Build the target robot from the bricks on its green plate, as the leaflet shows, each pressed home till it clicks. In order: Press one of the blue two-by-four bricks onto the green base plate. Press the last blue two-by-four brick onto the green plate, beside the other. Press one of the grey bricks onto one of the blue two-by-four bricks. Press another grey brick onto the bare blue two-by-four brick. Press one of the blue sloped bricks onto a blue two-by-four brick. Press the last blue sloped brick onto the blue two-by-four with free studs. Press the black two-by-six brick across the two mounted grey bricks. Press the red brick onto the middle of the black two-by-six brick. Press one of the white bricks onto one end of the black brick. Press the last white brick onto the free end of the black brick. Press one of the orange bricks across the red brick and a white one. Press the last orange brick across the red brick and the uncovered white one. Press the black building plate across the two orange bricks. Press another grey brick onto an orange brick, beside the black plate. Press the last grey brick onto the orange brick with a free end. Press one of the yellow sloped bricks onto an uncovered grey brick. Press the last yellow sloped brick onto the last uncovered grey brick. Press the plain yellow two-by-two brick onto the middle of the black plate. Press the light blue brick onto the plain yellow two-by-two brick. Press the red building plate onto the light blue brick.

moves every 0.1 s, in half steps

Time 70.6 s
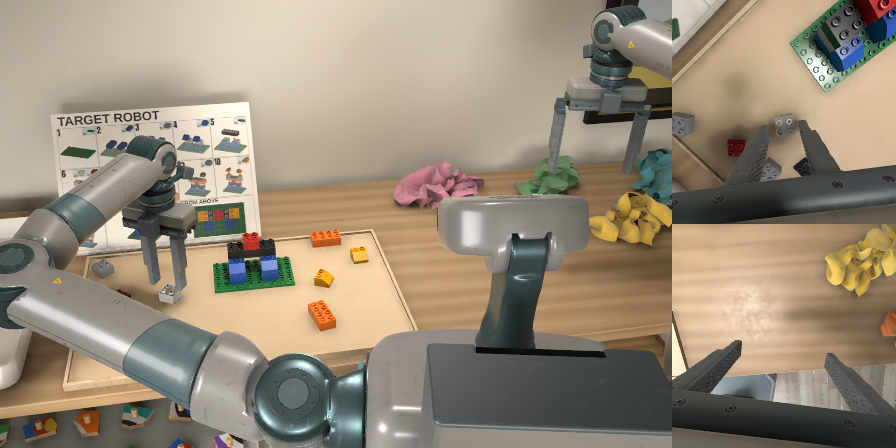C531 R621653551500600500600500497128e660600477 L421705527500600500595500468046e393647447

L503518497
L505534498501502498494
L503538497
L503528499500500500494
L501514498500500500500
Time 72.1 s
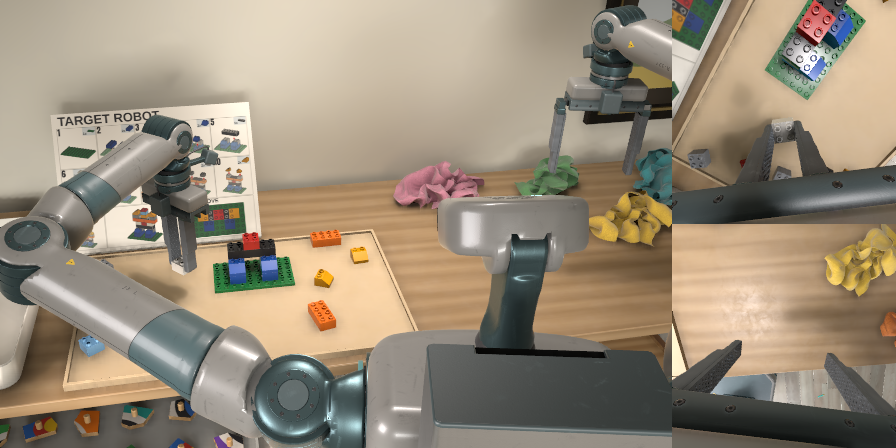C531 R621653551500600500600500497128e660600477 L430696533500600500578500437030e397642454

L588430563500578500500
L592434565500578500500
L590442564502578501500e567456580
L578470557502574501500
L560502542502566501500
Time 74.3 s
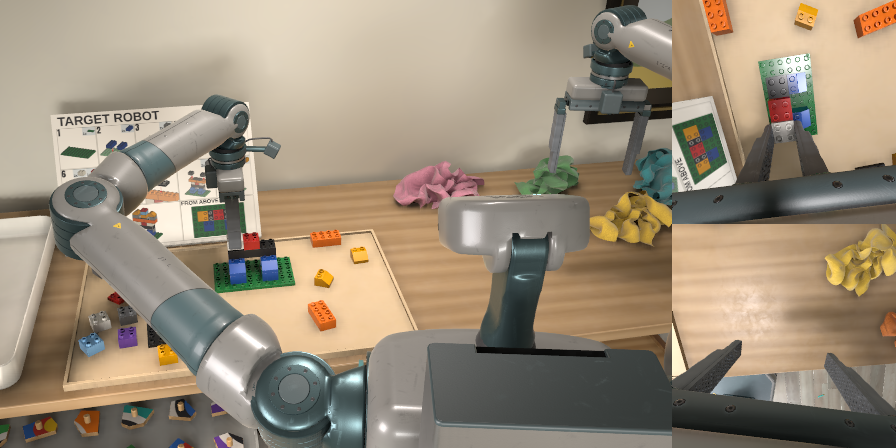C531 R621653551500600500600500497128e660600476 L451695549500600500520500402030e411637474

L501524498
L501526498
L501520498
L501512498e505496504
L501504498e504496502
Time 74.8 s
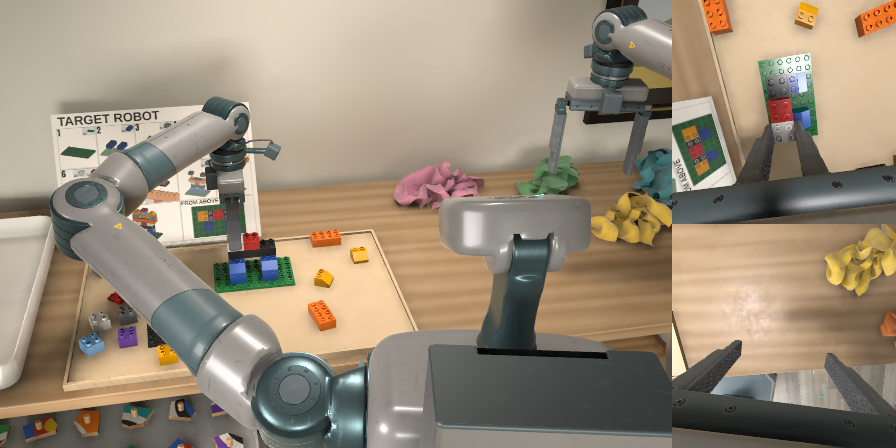C531 R621653551500600500600500497128e660600477 L451695549500600501520501402030e411637474

L501502498
hold
hold
hold
hold
L501500498500500500516
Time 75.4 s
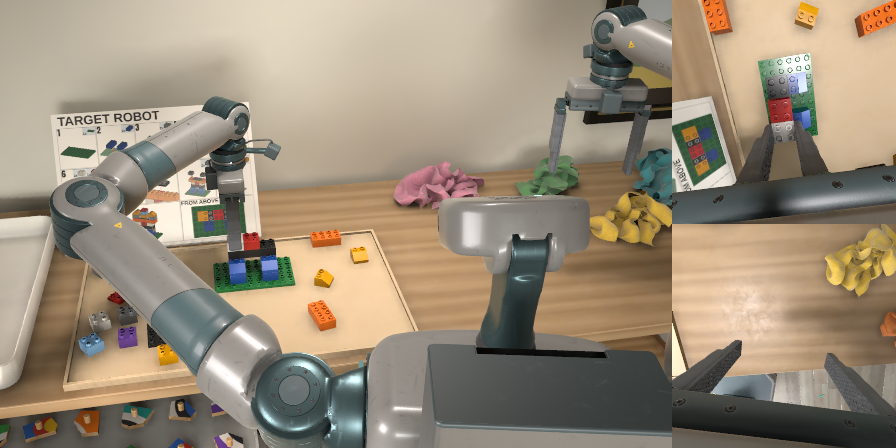C531 R621653551500600500600500497128e659600477 L451695549500600501520501402030e411636474

L501494498
L501472498
L498448495
L478436479500496500500
L454442462500490500500
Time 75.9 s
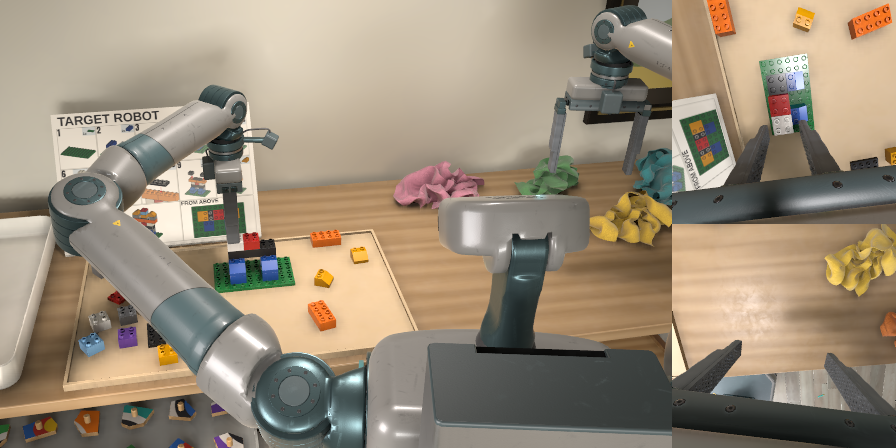C531 R621653551500600500600500497128e660600476 L449689548500600500521500402046e411635473

L421466436500484500500e453502438
L398492420500482500500e438520418
L387516410500482500500e430538406
L384530407498480499500e434546403
L384534407498480499500
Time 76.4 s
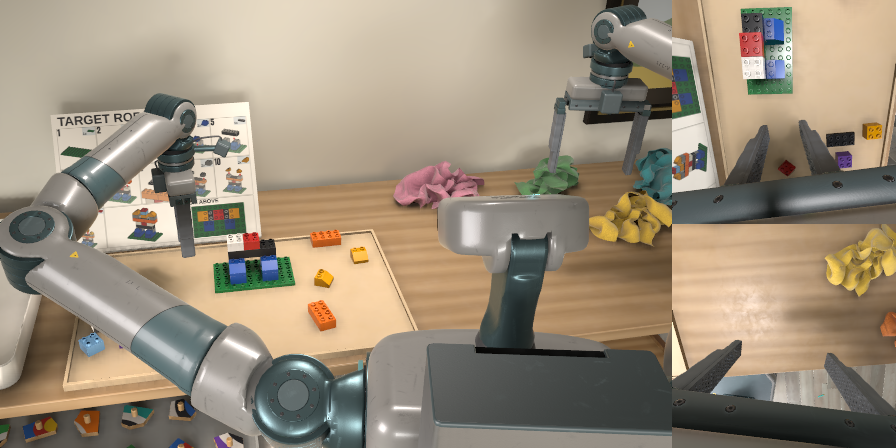C531 R621653551500600500600500497128e660600476 L428689532500600501533501406046e399639456

L384536407497480501500
L385536405499480502500
L385538405499480502500
L385538405499480502500
L389540409498482499500
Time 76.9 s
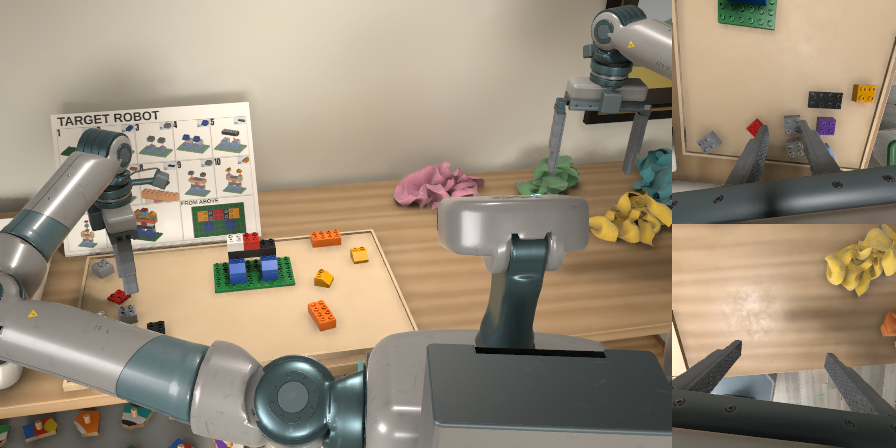C531 R621653551500600500600500497128e660600477 L404697513500600501546500411046e388652434

L412546428497484501500
L440550449499488502500
L468538473499492502500
hold
hold
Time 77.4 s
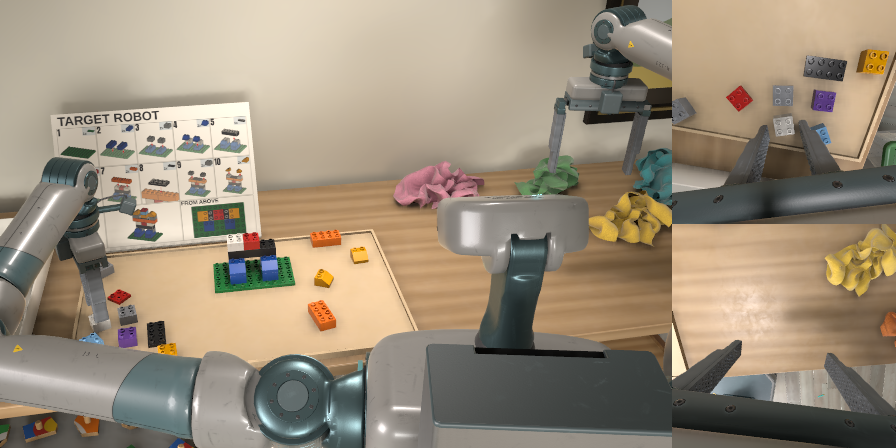C531 R621653551500600500600500497128e660600477 L394705505500600500552500415046e385660423

hold
hold
L501520498
L503538499500500500494
L502542496
L501528498502500501493
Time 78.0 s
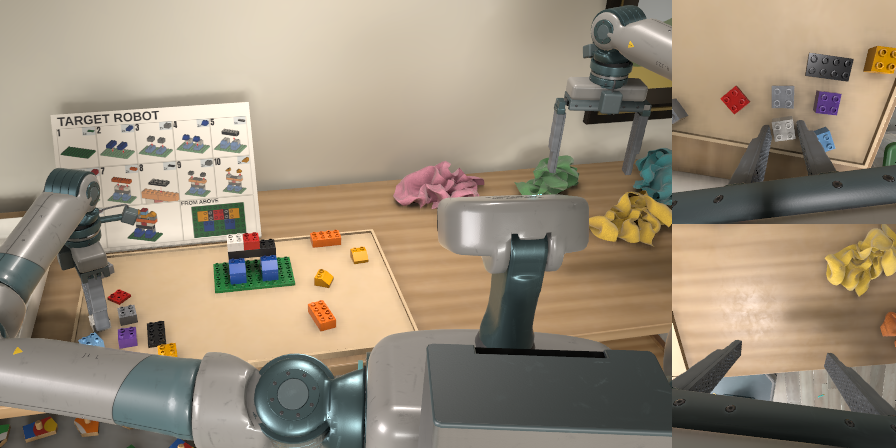C531 R621653551500600500600500497128e660600477 L394710505500600500552500415034e385661422

L501512498
L503502499500500500466
L503498499500500500500
L503496499
L501482498
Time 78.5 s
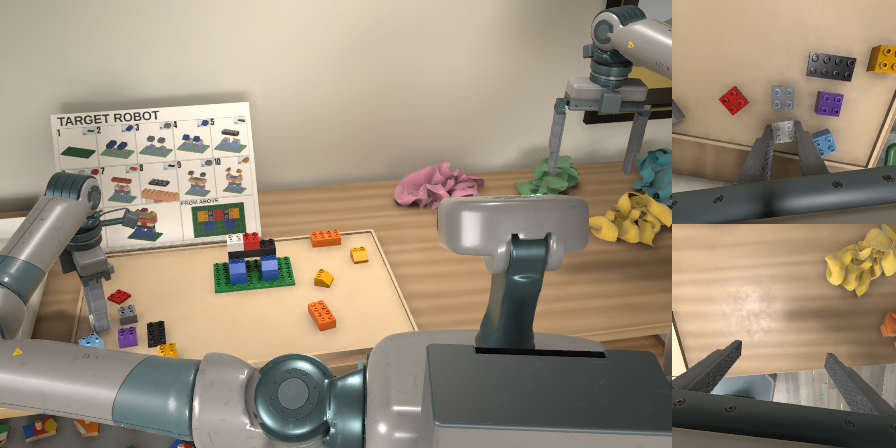C531 R621653551500600500600500497128e660600477 L394711505500600500552500415030e385662422

L504462500
L516434507500504500500
L537414521500508500500
L569418542500514500500e515444564
L598432559500516500500e522438584
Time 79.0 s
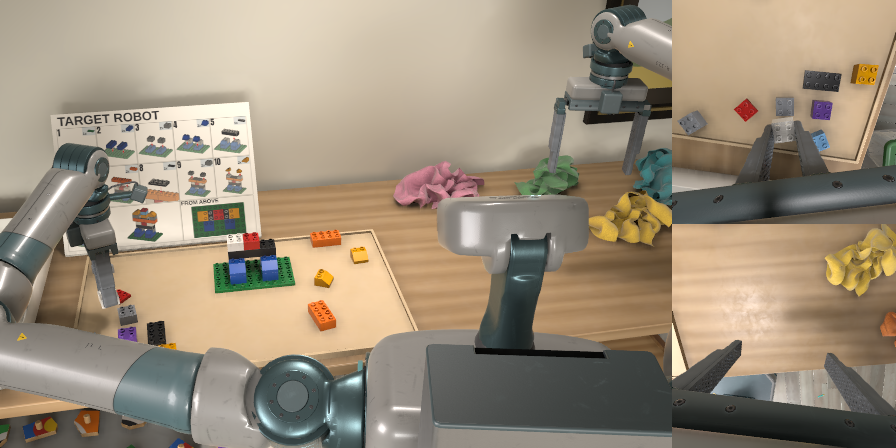C531 R621653551500600500600500497128e660600477 L400699509500600500548500412030e386657427

L619446573499516502500e530428594
L627454578500516500500
L631456580500516500500
L631456580501516498500
L633456581501516498500
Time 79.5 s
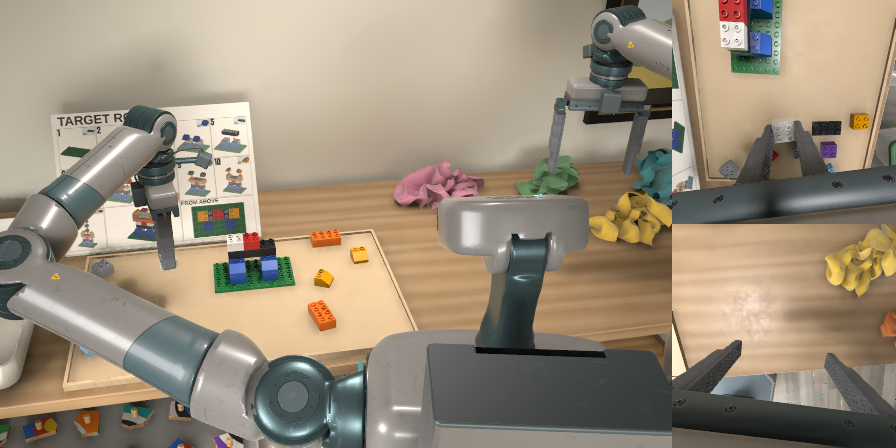C531 R621653551500600500600500497128e659600477 L423690524499600499539500408030e394643447

L633458581501516498500e567440606
L633464581501516498500e574442605
L634470582503518499500e581446604
L634480584503516499500
L633492581503516499500
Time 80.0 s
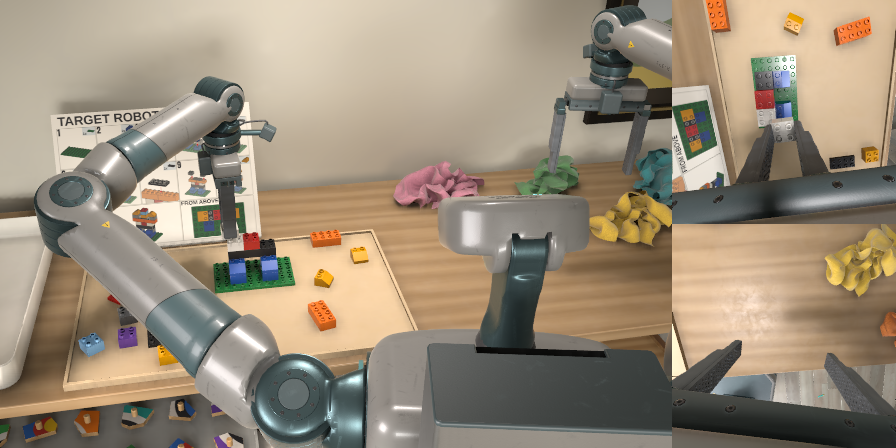C531 R621653551500600500600500497128e659600477 L453683543500600499526500404030e409632469

L615512571500516500500
L595532558500514500500
L559546535
L530550516503506499500e514516522
L509538504503502499500
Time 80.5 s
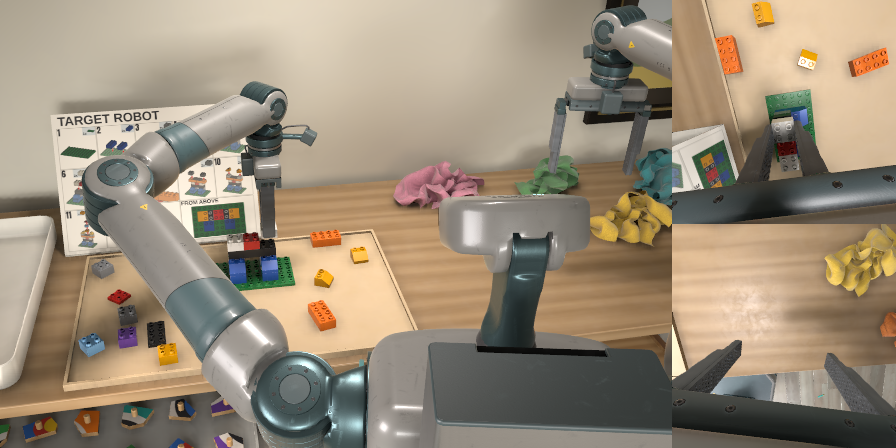C531 R621653551500600500600500497128e660600476 L468691552499600499519499402030e420632482

hold
hold
L501500498
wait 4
L499498497
hold
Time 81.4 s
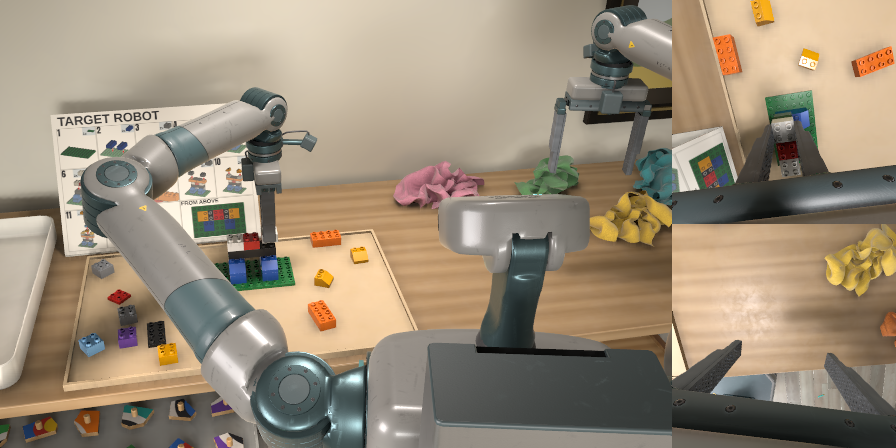C531 R621653551500600500600500497128e660600476 L468692552500600500519500402030e420632482

hold
hold
L499498497
L496500498
L495504498
L496506498
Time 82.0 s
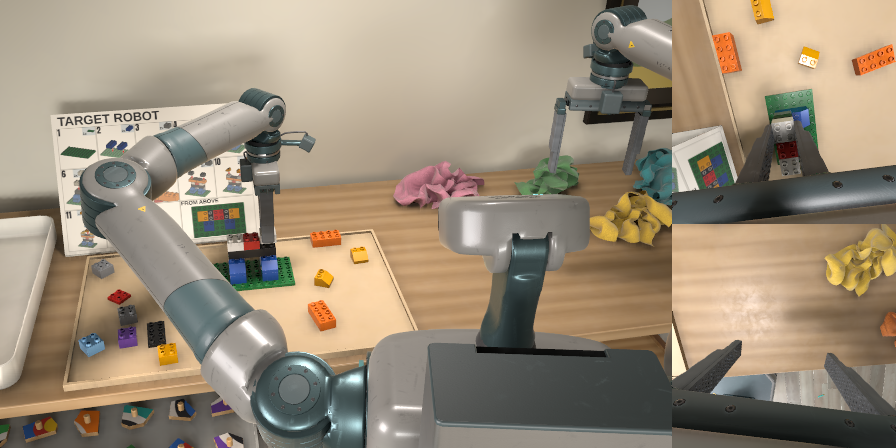C531 R621653551500600500600500497128e660600476 L467693552500600500519500402030e419633482

L497508497
L497508497
L497506497
L498504499
L501502498
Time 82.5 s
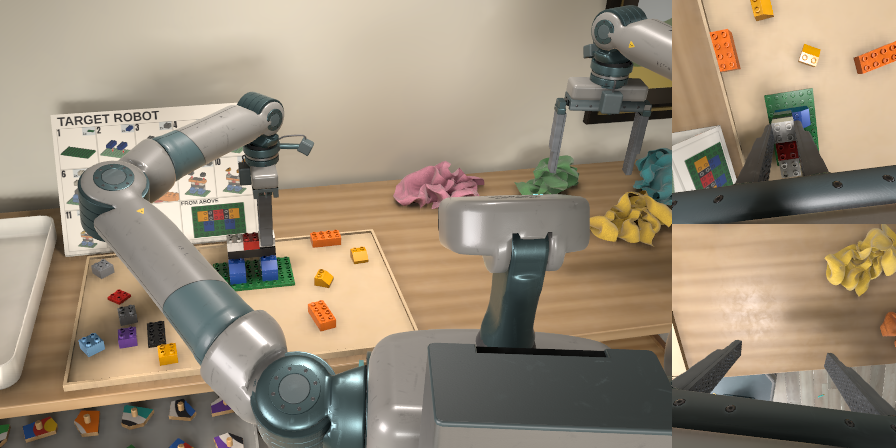C531 R621653551500600500600500497128e660600476 L466695552500600500519500402030e419634481

L502502496
L502512496
L502522496
L502524496
L501520498498500499500
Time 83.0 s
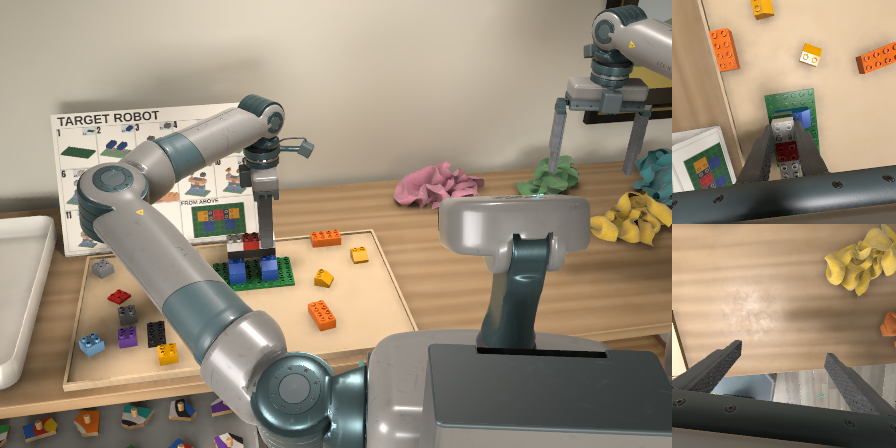C531 R621653551500600500600500497128e660600477 L466696552500600501519501402030e418634481

L501510498
L501502498
hold
L502500496
hold
hold
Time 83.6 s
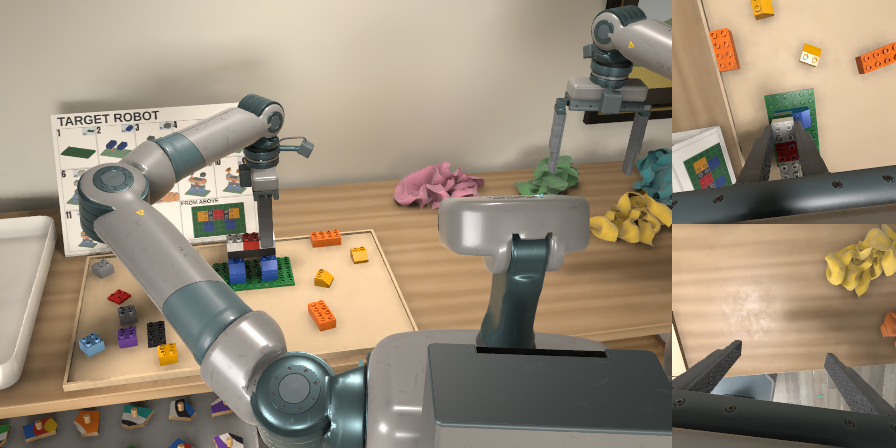C531 R621653551500600500600500497128e659600477 L466696552500600500519500402030e419634482

L502498496500500500516
L502492496
L501472498
L504450502
L521440516
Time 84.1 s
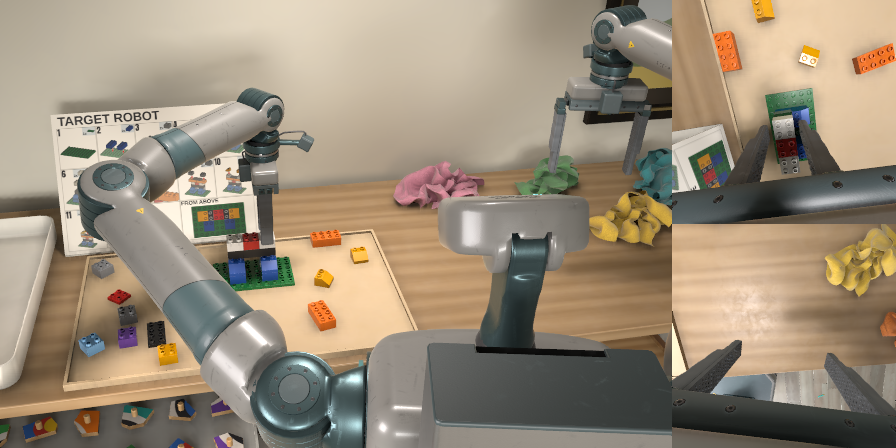C531 R621653551500600500600500497128e660600476 L466692552500600500519500402046e419633481

L542444534500498500500e555468538
L566468558e581474560
L583498574e596488574
L592530583500498500500e601510578
L592552583e603524579
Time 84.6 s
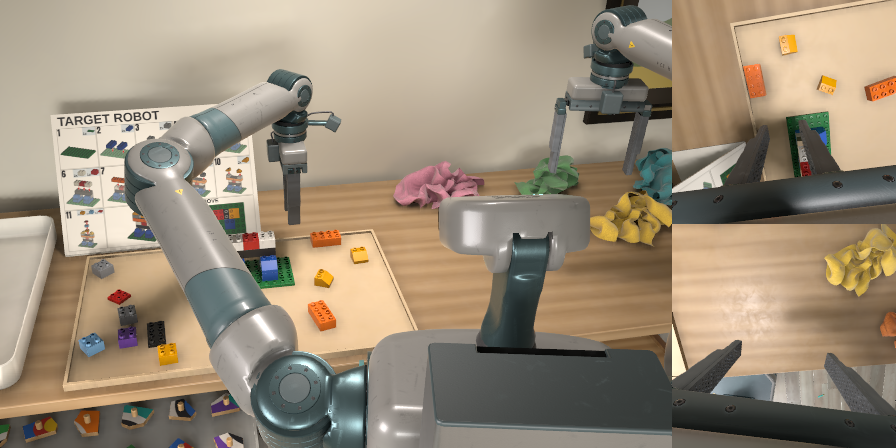C531 R621653551500600500600500497128e660600476 L481689565500600499521499402046e434629492

L591566582502496501500
L585572575
L568572559
L544568539
L522548521
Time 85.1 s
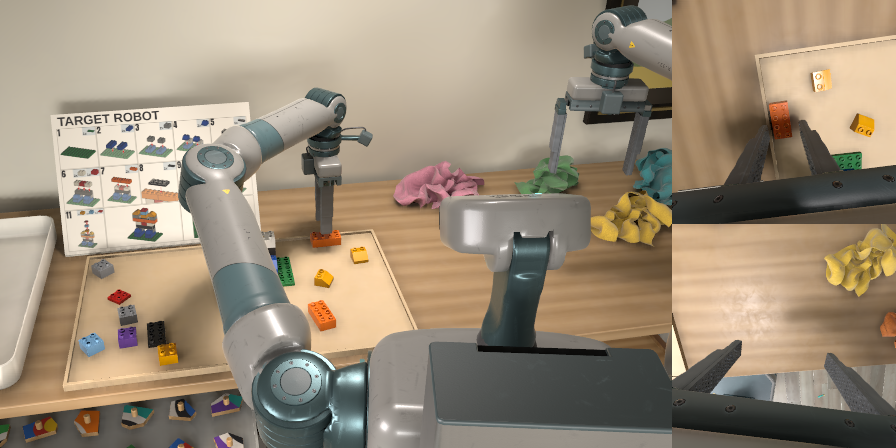C531 R621653551500600500600500497128e660600476 L495703578499600499522500402046e451637504

hold
hold
hold
hold
hold
L498518499
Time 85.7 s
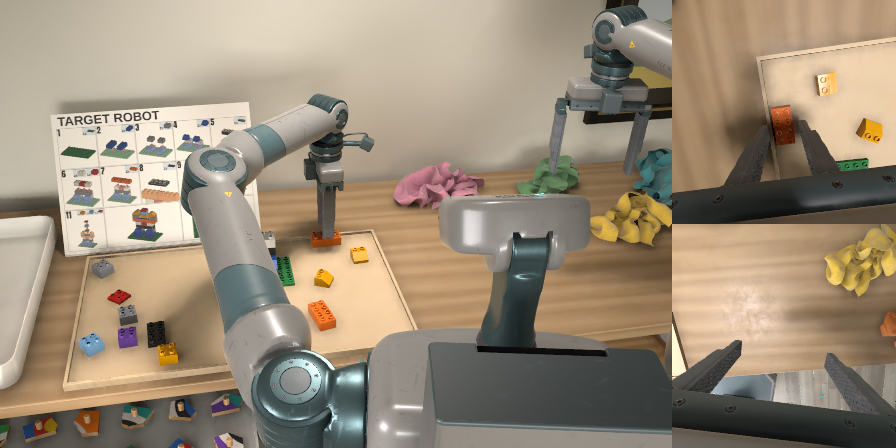C531 R621653551500600500600500497128e660600476 L496705579500600500522500402046e452639505

L498534499499500497494
L498538499e502520505
L500528500
hold
hold
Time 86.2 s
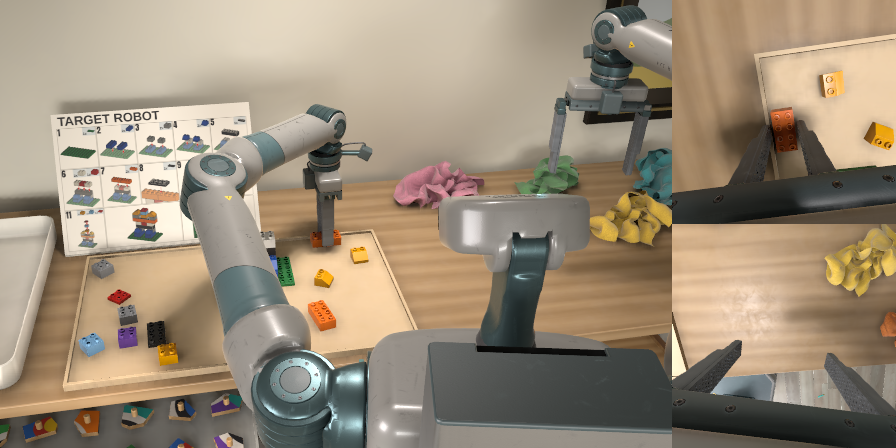C531 R621653551500600500600500497128e660600476 L496711579501600500522499402040e452641506

hold
L499500497500500500494
hold
L499498497500500500466
hold
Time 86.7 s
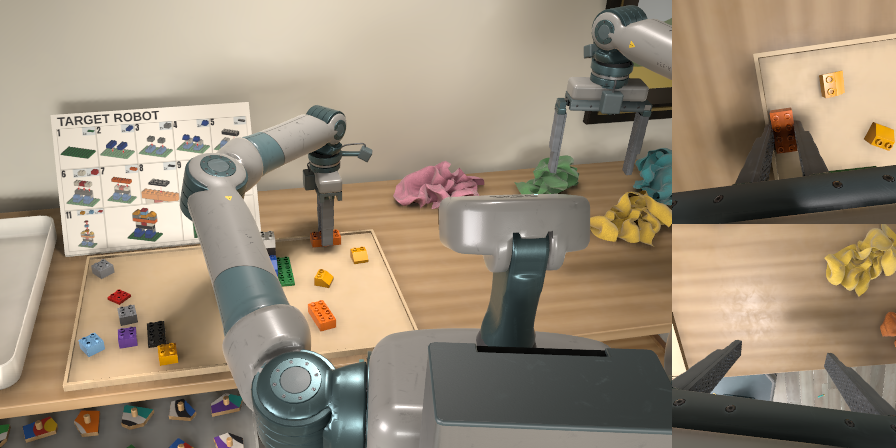C531 R621653551500600500600500497128e660600476 L496711579501600499522499402030e452641506

L501494498
L501482498
L497464497
L487438485
L471418472
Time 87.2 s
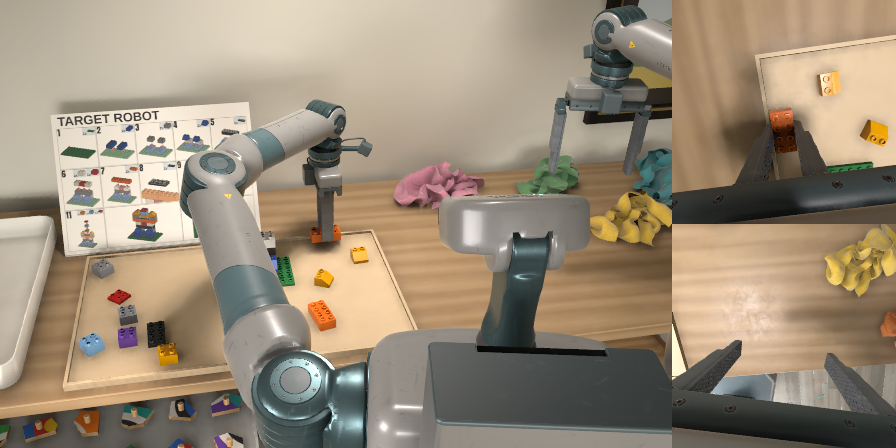C531 R621653551500600500600500497128e660600476 L495708579501600499522499402030e451639505

L451408452502502501500
L434406436e434452451
L421408426e425454442
L417412421497502501500e425458438
L410426416e420470434
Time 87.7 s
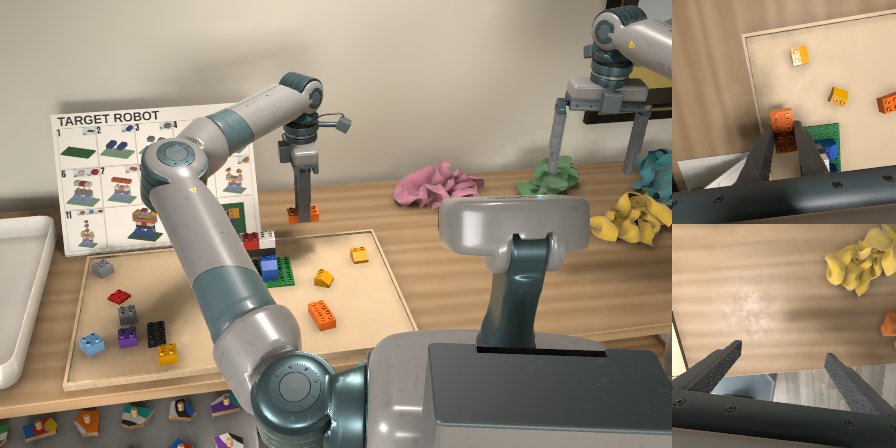C531 R621653551500600500600500497128e660600476 L482689567500600501521501402030e437630494

L409444414497502501500
L417476421
L431504434
L456526456
L477532477
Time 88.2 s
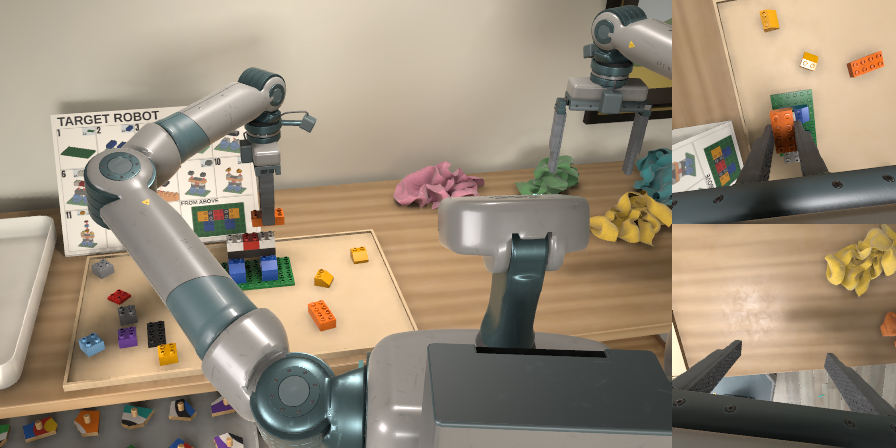C531 R621653551500600500600500497128e660600476 L467684553500600500520500402030e421629482

L493524490
L500512496500502500500
hold
hold
hold
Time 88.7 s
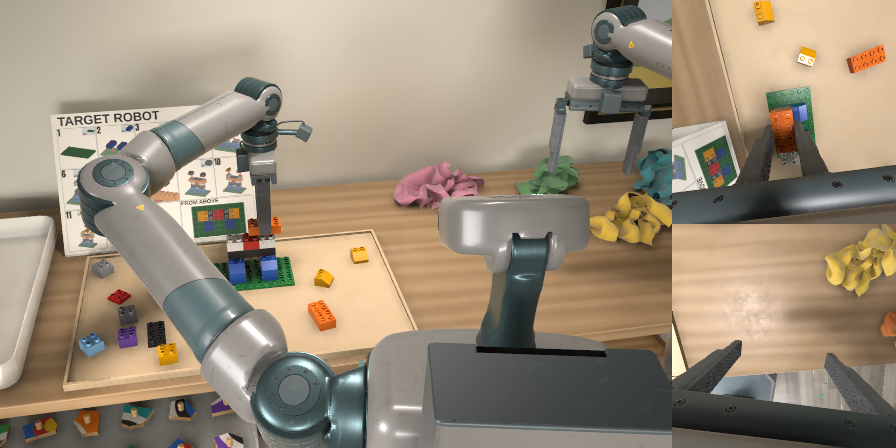C531 R621653551500600500600500497128e660600476 L466687552500600500519500402030e419631481

hold
L503504499500498500500
L503508499
L504512500
L505510502
L506506501
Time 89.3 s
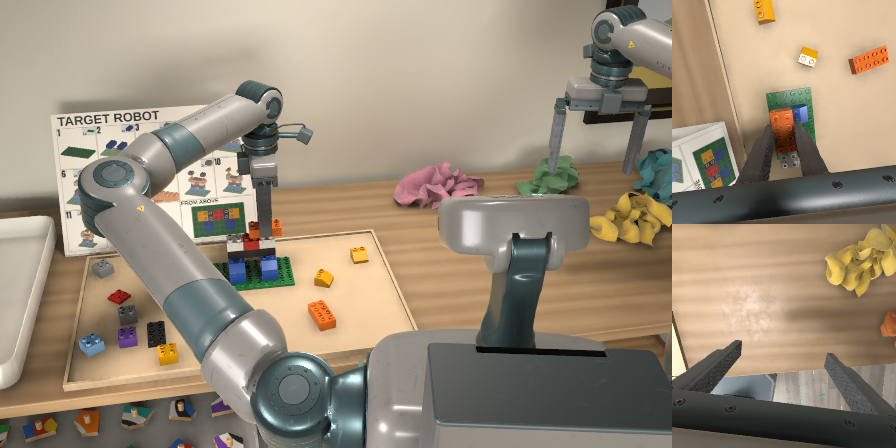C531 R621653551500600500600500497128e660600476 L466689552500600500520500402030e419632481

L505502498
L502500495
L498502495
L497514497
L498528499e500510504
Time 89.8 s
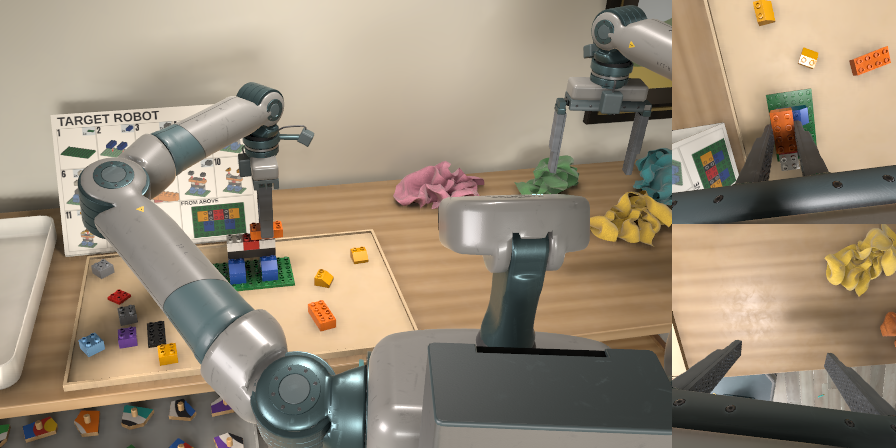C531 R621653551500600500600500497128e660600476 L467690552500600500520500402030e419632481

L498530499e502508505
L498526499
L498512499
L498502499
L498500499
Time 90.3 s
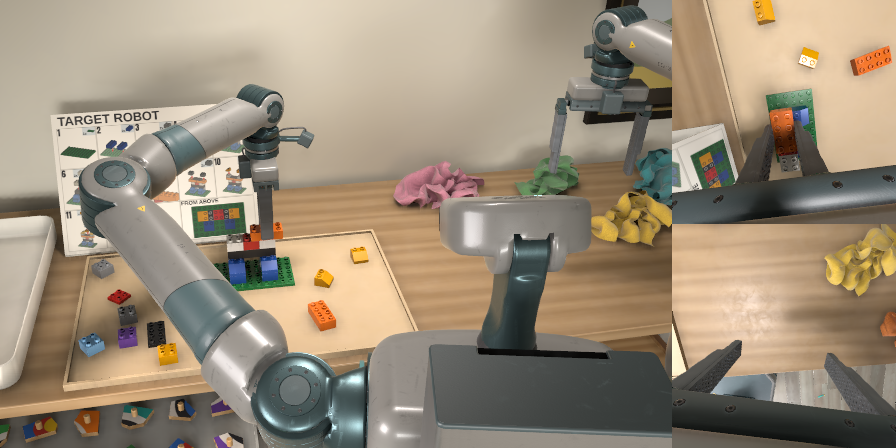C531 R621653551500600500600500497128e659600477 L467691552500600500520500402030e419632481

hold
hold
hold
hold
hold
L498498499500500500516
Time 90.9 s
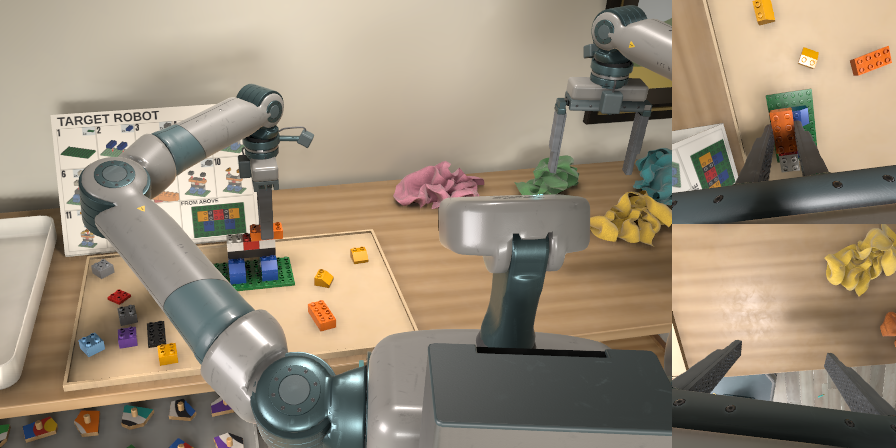C531 R621653551500600500600500497128e660600476 L467691552500600500520500402030e419632481

L498492499
L499472497
L502450495502502501500
L513440482502520501500
L527442464502540501500
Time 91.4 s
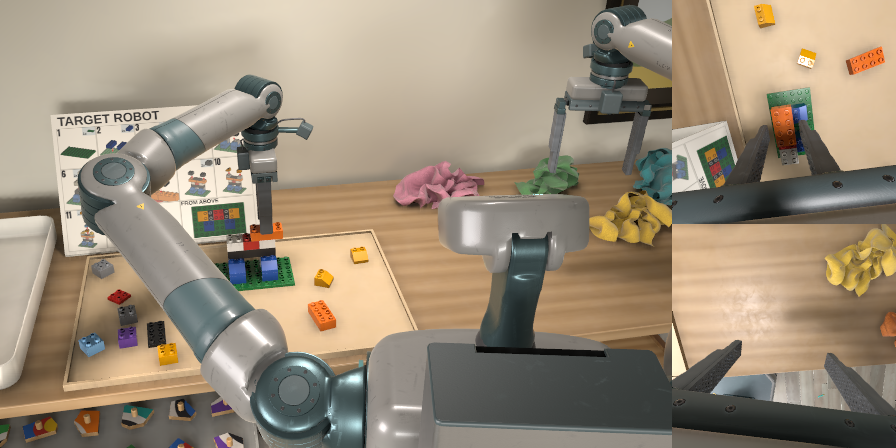C531 R621653551500600500600500497128e660600476 L467685552500600500518500402046e420630481

L544464441499558502500e498484490
L557486422499568502500e492492488
L563514412499572502500e486504487
L563534412498574499500e486514492
L563548412498574499500
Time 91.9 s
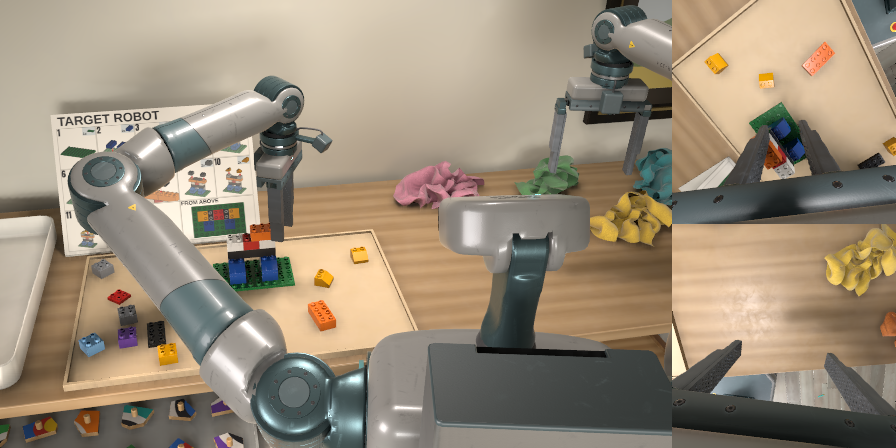C531 R621653551500600500600500497128e660600476 L477683537499600501472501404046e418629478

L562554414498574499500
L562556414498574499500
L560558415498574499500
L562558416498574499500e502524514
L558560419498572499500e504520515
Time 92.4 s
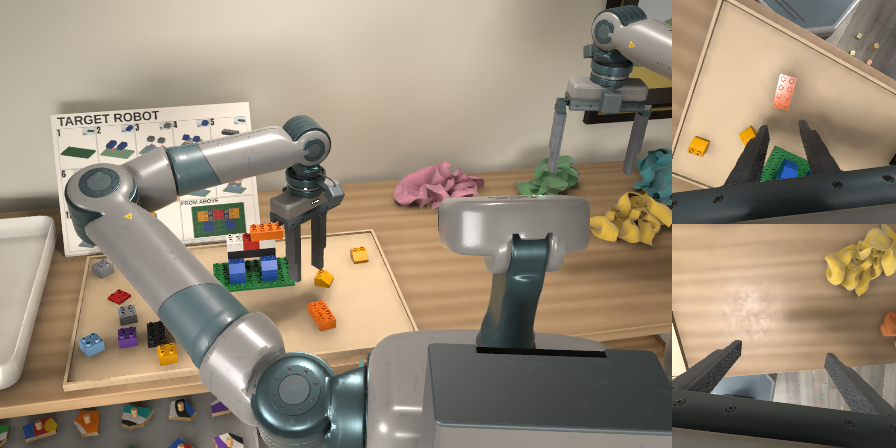C531 R621653551500600500600500497128e659600477 L489695520499600501428500431046e416634479

L546560437498564499500
L529556458498550499500
L514540478498532499500
hold
hold
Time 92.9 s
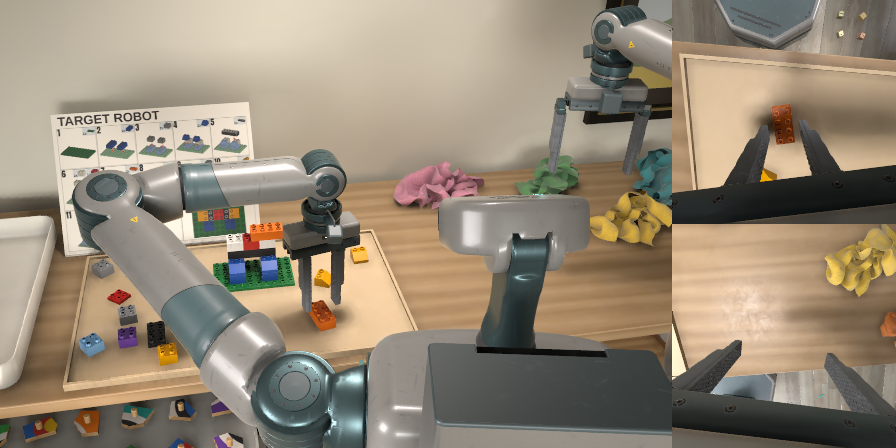C531 R621653551500600500600500497128e660600477 L495705512499600500409499458046e417637481

hold
hold
L500518500501500498500
L502536501501500498494
L502540501
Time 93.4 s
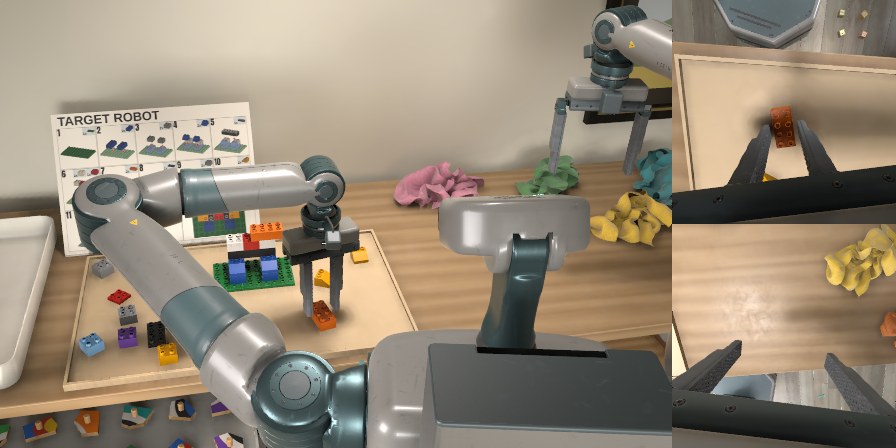C531 R621653551500600500600500497128e660600477 L496708512500600500409500459040e416639481

L502530501500500500493
hold
L501504498500500500466
hold
L501494498
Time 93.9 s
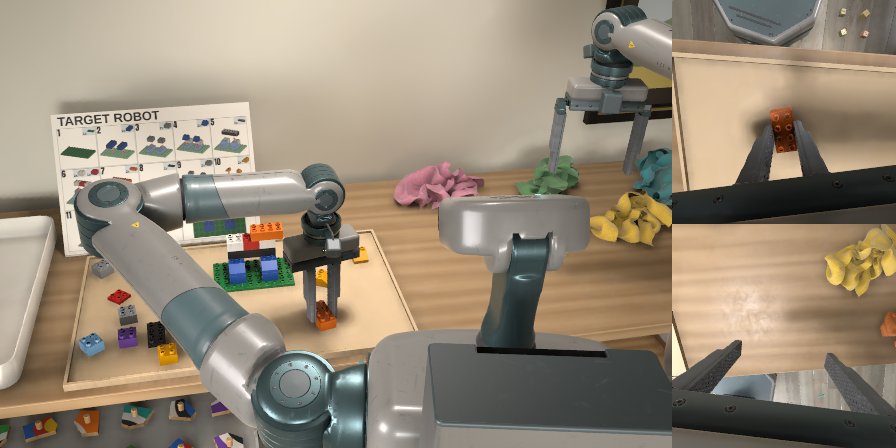C531 R621653551500600500600500497128e660600477 L496711512500600500409500459030e416641482

L501482498
L497464501500498500500
L485442509500482500500
L471426522500462500500e492466479
L448422538500444500500e486468472
